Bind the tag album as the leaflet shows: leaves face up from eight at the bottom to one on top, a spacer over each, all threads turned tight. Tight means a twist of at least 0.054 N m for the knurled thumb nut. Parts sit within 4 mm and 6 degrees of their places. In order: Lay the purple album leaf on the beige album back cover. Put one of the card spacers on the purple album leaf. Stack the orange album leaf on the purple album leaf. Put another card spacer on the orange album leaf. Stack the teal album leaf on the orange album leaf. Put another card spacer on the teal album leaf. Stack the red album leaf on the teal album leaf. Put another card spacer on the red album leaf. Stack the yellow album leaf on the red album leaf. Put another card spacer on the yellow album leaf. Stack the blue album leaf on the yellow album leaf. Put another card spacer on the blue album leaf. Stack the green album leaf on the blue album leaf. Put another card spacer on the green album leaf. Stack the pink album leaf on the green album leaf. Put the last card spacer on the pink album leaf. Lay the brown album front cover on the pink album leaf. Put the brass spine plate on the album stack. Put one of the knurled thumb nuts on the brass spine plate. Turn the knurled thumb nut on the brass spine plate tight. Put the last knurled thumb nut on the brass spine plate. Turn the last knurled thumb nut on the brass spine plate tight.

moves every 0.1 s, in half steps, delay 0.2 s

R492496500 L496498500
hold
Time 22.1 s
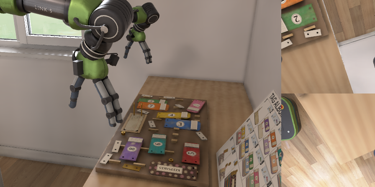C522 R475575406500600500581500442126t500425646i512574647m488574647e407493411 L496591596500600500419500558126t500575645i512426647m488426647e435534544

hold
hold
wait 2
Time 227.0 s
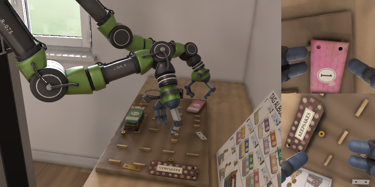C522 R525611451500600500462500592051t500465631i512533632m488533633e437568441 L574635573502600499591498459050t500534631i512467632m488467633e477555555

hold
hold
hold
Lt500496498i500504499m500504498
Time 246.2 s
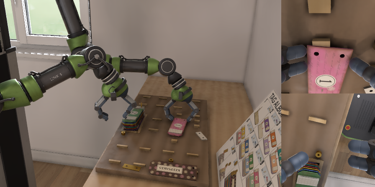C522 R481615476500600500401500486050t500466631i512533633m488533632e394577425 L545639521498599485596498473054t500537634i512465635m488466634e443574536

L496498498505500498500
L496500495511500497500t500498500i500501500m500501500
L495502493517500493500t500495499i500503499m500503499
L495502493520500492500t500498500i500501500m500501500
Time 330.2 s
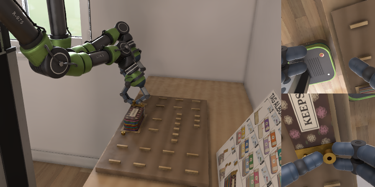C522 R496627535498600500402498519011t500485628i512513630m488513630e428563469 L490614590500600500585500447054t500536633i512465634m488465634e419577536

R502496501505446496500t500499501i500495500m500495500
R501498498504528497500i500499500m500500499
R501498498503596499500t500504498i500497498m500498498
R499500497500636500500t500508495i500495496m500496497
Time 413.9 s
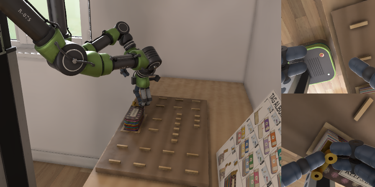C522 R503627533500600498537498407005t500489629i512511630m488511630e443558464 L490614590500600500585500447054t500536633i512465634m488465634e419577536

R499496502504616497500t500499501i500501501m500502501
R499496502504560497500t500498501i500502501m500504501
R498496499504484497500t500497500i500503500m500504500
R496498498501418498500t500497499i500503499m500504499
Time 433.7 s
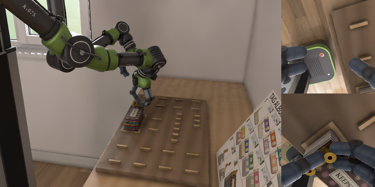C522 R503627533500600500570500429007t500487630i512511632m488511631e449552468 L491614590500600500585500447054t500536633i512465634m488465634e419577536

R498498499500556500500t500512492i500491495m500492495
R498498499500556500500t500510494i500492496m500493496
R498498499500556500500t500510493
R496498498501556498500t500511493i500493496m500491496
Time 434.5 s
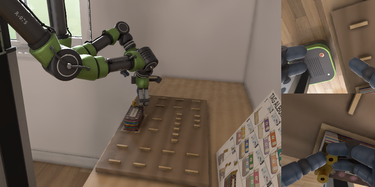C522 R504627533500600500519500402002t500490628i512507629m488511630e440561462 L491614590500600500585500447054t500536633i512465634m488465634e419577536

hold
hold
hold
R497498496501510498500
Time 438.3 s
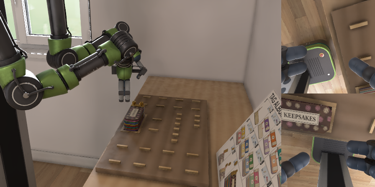C522 R487607501500600500507500400045t500468630i512531631m488530631e417575440 L491614590500600500585500447054t500536633i512465634m488465634e419577537

hold
hold
hold
hold
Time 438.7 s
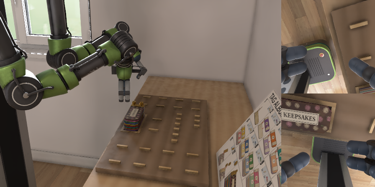C522 R487607501500600500507500400045t500468630i512531631m488530631e417575440 L491614590500600500585500447054t500536633i512465634m488465634e419577537

done
